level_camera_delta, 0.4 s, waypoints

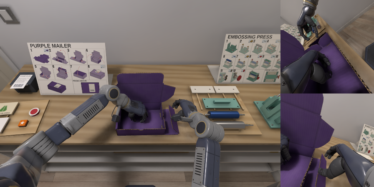R 173 582 372, -30 90 31, 18 -26 95, 44, tips 24 16 125, 23 74 126, 6 75 126, -10 40 66, -21 39 60. L -12 641 360, 0 100 0, -100 0 -4, 18, tips 16 -32 123, 23 -64 125, 6 -64 125, -10 -41 65, -22 -40 58. Base. Head 0 50. Camera 658, 0 76 64, 100 0 0

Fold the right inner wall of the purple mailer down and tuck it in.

R556511502503496514499t493501500i500499500m500500500r500500500l500500500 L498512499499500501506t499504501i500497501m500499500r500500500l500500500 B500499500
